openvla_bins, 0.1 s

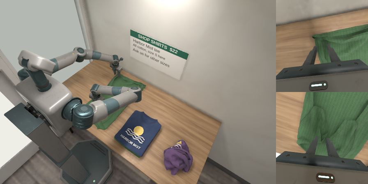R -373 130 1504, -13 59 80, 89 42 -17, 37. L -228 -189 1771, -3 47 88, 82 52 -24, 46. Base. Camera 1319, 4 -63 -78

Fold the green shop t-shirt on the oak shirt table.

129 130 132 128 129 130 73 128 131 131 128 128 128 92 128 128 128
